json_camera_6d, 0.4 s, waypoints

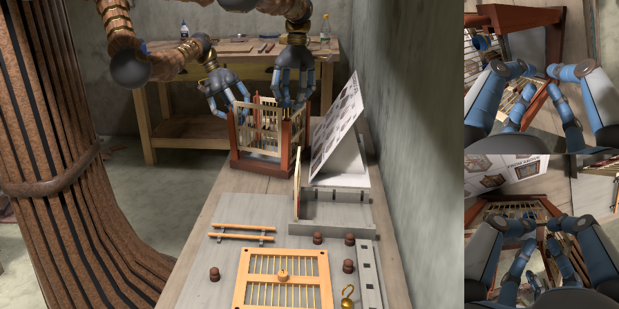R 191 -164 1276, -4 97 25, -95 4 -30, 31, tips 0 -25 179, 25 0 179, 0 26 178, -26 0 179. L 19 -141 1447, 47 87 16, -87 48 -9, 31, tips 0 26 179, 25 0 179, 0 -26 179, -25 0 178. Camera 673, -7 -90 -44
{"right": {"position": [0.191, -0.164, 1.276], "rotation": [0.301, 0.252, -0.920, -0.953, 0.043, -0.300], "gripper": 0.031, "thumb": [0.000, -0.025, 0.179], "index": [0.025, 0.000, 0.179], "middle": [0.000, 0.026, 0.178], "ring": [-0.026, 0.000, 0.179]}, "left": {"position": [0.019, -0.141, 1.447], "rotation": [0.153, 0.095, -0.984, -0.872, 0.482, -0.089], "gripper": 0.031, "thumb": [0.000, 0.026, 0.179], "index": [0.025, 0.000, 0.179], "middle": [0.000, -0.026, 0.179], "ring": [-0.025, 0.000, 0.178]}}

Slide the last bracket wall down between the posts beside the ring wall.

{"right": {"position": [0.194, -0.131, 1.291], "rotation": [0.300, 0.252, -0.920, -0.953, 0.042, -0.299], "gripper": 0.032, "thumb": [0.000, -0.025, 0.179], "index": [0.025, 0.000, 0.179], "middle": [0.000, 0.025, 0.178], "ring": [-0.026, 0.001, 0.178]}, "left": {"position": [0.013, -0.214, 1.399], "rotation": [0.181, 0.144, -0.973, -0.897, 0.430, -0.104], "gripper": 0.032, "thumb": [0.000, 0.025, 0.178], "index": [0.025, 0.000, 0.179], "middle": [0.000, -0.026, 0.179], "ring": [-0.025, 0.000, 0.178]}}
